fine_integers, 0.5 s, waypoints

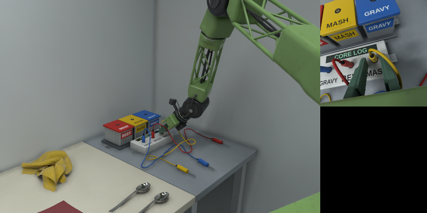R 1051 -84 48, 67 24 -71, 34 -94 0, 28. Base. Camera -143 628 662, 81 -48 -34, -50 -87 3
105060,-8440,4825,-27455,-4803,-11411,2812,0,0,0

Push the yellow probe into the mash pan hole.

95883,-6235,12623,-23604,-3509,-6997,2816,10,26,1
